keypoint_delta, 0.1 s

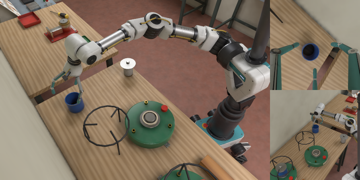R -338 801 636, -33 94 -10, -70 -17 70, 134, tips 0 -73 200, 64 37 199, -63 36 200. Base. Camera 938, -1 78 63, 100 1 0

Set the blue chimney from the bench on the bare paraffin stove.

R500509500502500497496497504t500500500i500500500m500500500 B500500500
